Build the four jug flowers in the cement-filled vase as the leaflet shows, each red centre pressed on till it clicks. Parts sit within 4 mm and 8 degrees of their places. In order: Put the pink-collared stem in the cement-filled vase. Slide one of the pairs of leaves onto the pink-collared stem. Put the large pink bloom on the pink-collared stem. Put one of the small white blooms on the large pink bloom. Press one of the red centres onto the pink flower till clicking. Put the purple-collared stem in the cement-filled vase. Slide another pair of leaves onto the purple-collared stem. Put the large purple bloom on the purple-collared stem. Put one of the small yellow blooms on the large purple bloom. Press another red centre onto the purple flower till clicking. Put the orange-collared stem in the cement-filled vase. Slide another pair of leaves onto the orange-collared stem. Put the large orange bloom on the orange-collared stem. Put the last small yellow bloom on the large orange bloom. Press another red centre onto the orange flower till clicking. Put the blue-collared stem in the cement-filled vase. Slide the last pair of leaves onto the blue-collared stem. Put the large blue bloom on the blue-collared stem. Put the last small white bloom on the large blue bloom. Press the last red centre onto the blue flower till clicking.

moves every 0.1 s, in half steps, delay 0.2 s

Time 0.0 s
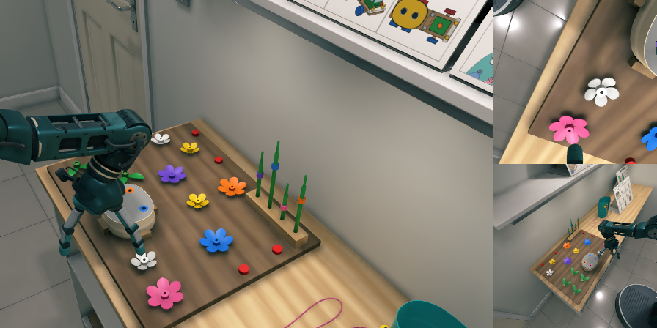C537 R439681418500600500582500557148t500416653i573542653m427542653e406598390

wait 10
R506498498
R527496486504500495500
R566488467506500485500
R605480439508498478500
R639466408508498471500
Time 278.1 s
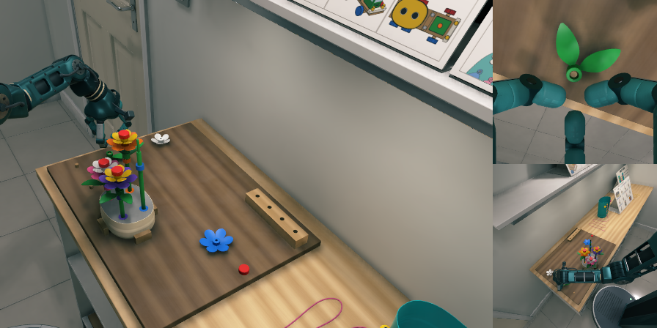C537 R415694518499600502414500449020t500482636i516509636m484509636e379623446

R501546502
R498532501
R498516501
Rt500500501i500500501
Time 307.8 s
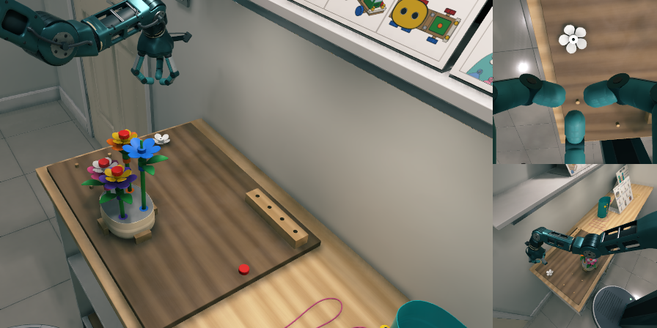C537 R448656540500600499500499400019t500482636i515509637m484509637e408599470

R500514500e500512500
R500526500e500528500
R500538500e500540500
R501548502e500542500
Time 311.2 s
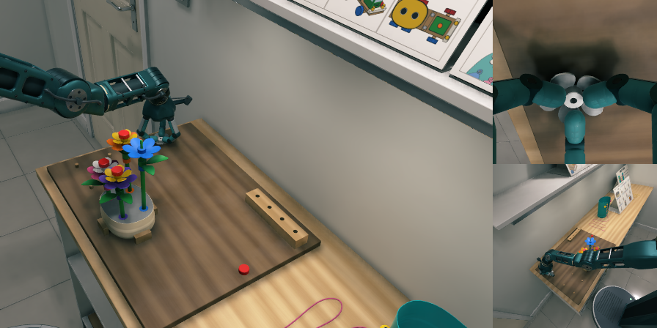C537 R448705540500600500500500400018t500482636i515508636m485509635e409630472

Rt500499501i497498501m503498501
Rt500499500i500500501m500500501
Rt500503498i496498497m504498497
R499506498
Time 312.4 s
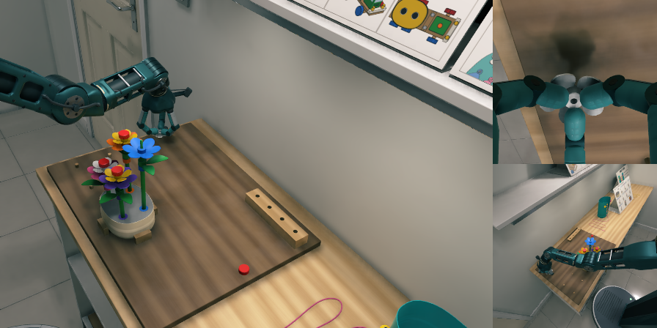C537 R448698540500600500499500400012t500485636i512507636m488507636e408633470

Rt500507495i491495493m509495493
R500492500e500494500
R500480500t500508495i489494492m511494492e500480500
R500466500e500466500
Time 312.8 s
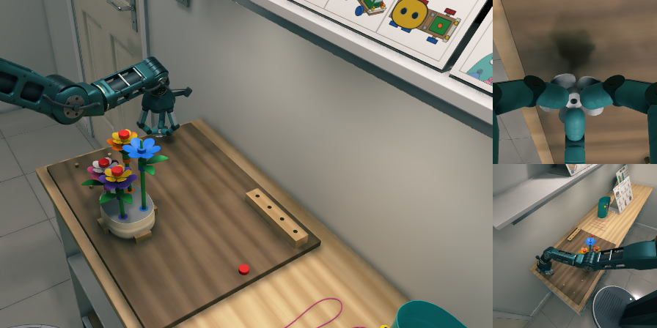C537 R448698540500600500499500400012t500485636i512507636m488507636e408633470

R500456500t500509494i488494491m512494491e499460498
R499450498e499460498
R499452498e499460498
R500456500e500458500
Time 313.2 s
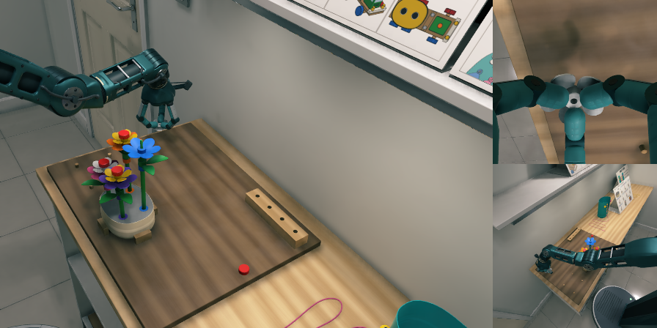C537 R448691540500600500499500400012t500485636i512507636m488507636e408627470

R500460500e500458500
R500460500e500458500
R500458500e500458500
R500458500e500458500
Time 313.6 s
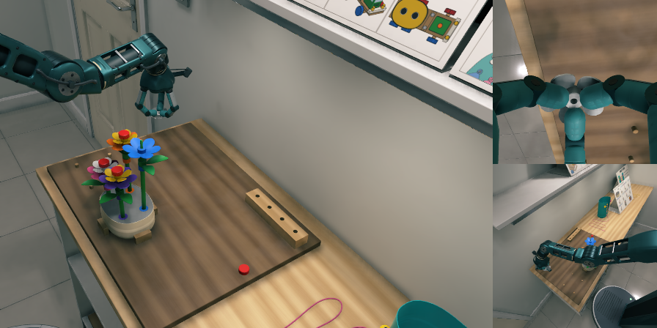C537 R448681540500600500499500400012t500485636i512507636m488507636e408618470

R500458500e500458500
R500458500e500458500
R500462500e500458500
R500464500e500458500
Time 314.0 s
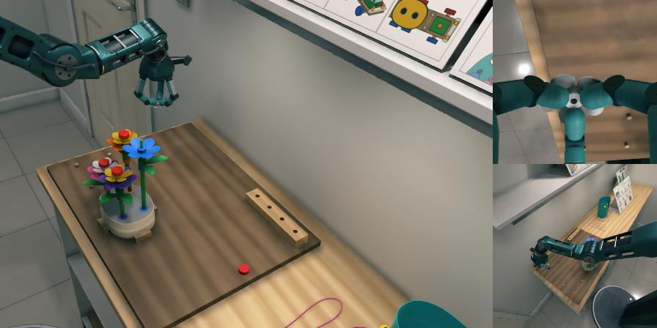C537 R448673540500600500499500400012t500485636i512507636m488507636e408609470

R500470500e500458500
R500482500e500472500
hold
hold
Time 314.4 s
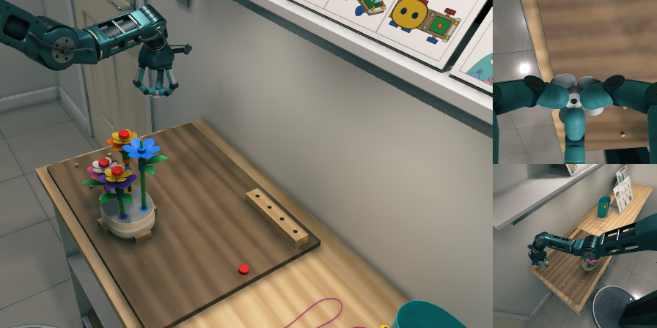C537 R448664540500600500499500400012t500485636i512507636m488507636e408600470

hold
hold
hold
R502492479
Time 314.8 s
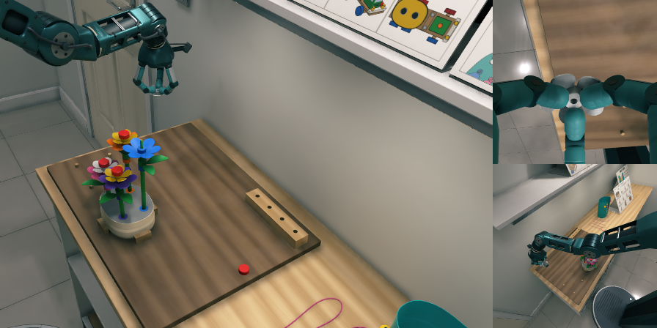C537 R448664540500600500499500400012t500485636i512507636m488507636e408599470

R503484455500502500500
R506476428500508500500i488494491m512494491
R504468409498516501500i488494491m512494491
R506464398497522502500i488495491m512494491
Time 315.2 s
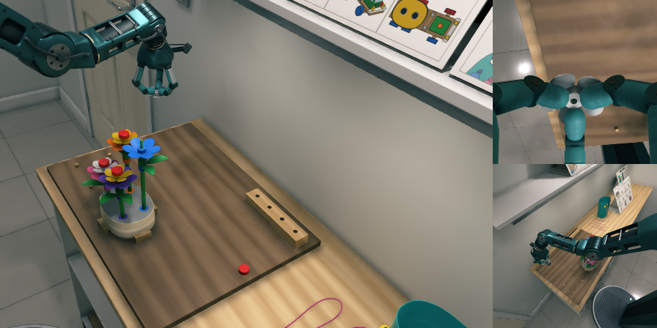C537 R448661534500600500498500400012t500485636i512507636m488507636e407603466

R506462395495528504500i488495491m512494491
R506464395495530504500i488495491m512494491
R506464395495530504500i488495491m512494491
R506464395495530504500i488495491m512495491
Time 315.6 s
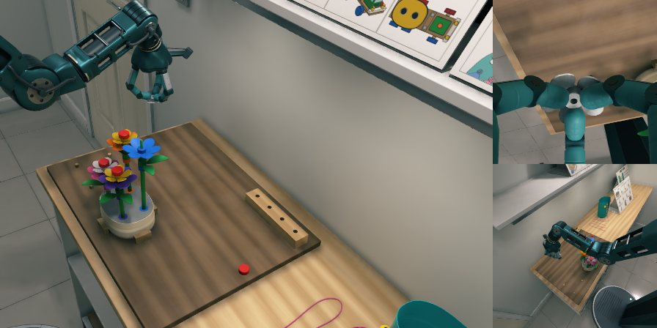C537 R449654512498600499480499402012t500485636i512507636m488507636e402614452

R508462394495530504500i488495491m512495491
R508462394494530505500i488495492m512495491
R506464395494530505500i488495492m512495491
R506464395494530502500i488495491m512495491
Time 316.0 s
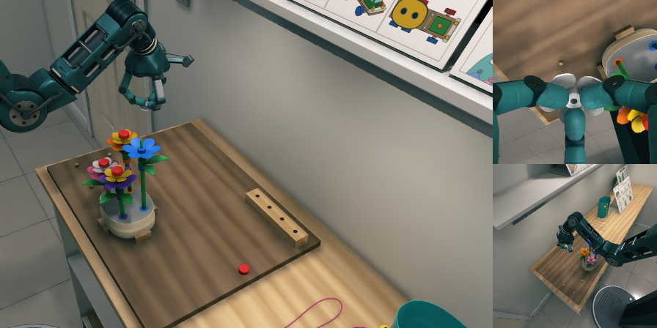C537 R450646489496600498460497409012t500485636i512507636m488507636e399620441

R507464397494528502500i488495491m512495491
R507464400494524502500i488495491m512495491
R507466407495518504500i488495491m512495491
R506474428497510502500i488495491m512495491
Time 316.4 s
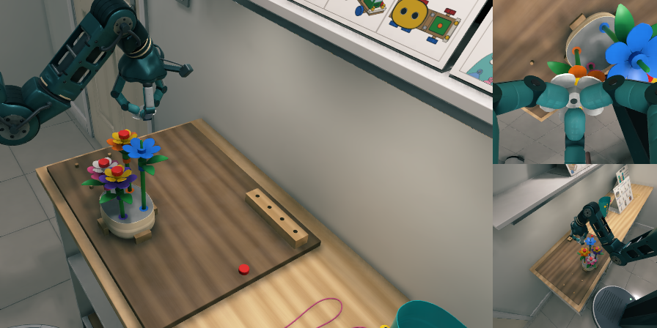C537 R451638466494600496441493419012t500485636i512507636m488507636e399622434

R507484452i488495491m513495491
R505492476i488495491m513495491
Ri488495491m513495491
Ri488495491m513495491
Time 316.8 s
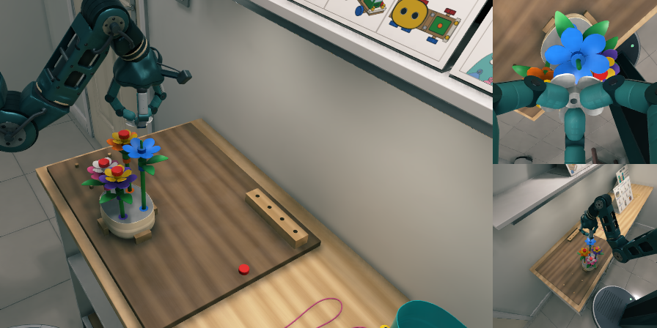C537 R452633453493600495436492424012t500485636i512507636m488507636e401622429

Ri488495491m513495491
R500502500i488495491m513495491
R504516495498496501500i488495491m513495491
R507532492498492504500i488495492m513495491
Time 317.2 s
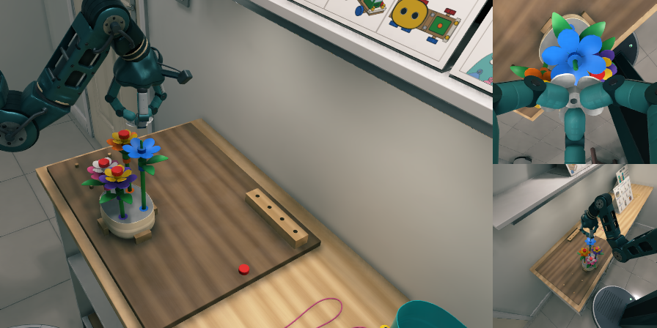C537 R452633452493600495436491423012t500485636i512507636m488507636e401621428

R505536494i488495492m513495491
R502530496500496500500i488495491m513495491
R502518499500498500500i488495491m513495491
R500506500i487495491m513495491
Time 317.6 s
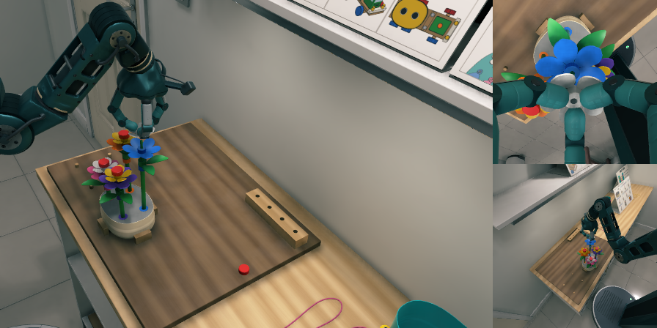C537 R453639451491599494439489421012t500485636i512507636m488507636e400622427

Ri487495491m513495491
Ri487495491m513495491
R500500500i487495491m513495491
R500504500i487496491m513495491
R500508500i487496491m513495491
R500510500i487496491m513495491
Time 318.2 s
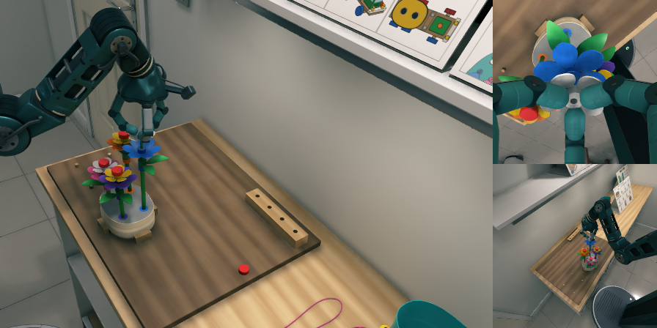C537 R453641451491599493440489421012t500485636i512507636m488507636e399623427

R500510500i487496491m513495491
R500510500i487496491m513495491
R500510500i487496491m513495491
R498510501i487496491m513495491
